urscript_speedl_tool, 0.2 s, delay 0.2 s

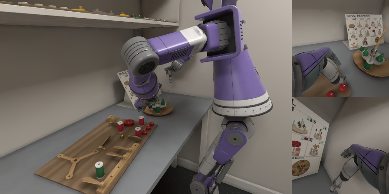R 184 328 1429, -5 91 42, -12 -42 90, 96, tips 15 -12 123, 21 106 124, 4 106 125, -13 107 122. L -9 399 909, 31 84 45, 81 1 -58, 26, tips 15 -18 124, 15 -76 126, 6 -43 74, -10 -40 66. Base. Camera 501, -1 33 94, 100 4 0

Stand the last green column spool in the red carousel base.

speedl(in_tool([0.000, 0.000, 0.000, 0.00, 0.00, 0.00]), a=5) # right
rq_move(0) # right
set_thumb([0.000, 0.000, 0.000]) # right
set_index([0.000, 0.000, 0.000]) # right
set_middle([0.000, 0.000, 0.000]) # right
set_ring([0.000, 0.000, 0.000]) # right
speedl(in_tool([-0.174, 0.031, -0.141, 0.12, -0.11, -0.25]), a=5) # left
rq_move(185) # left
set_thumb([0.000, 0.000, 0.000]) # left
set_index([0.000, 0.000, 0.000]) # left
set_middle([0.000, 0.000, 0.000]) # left
set_ring([0.000, 0.000, 0.000]) # left
set_base([0.000, 0.000, 0.00])
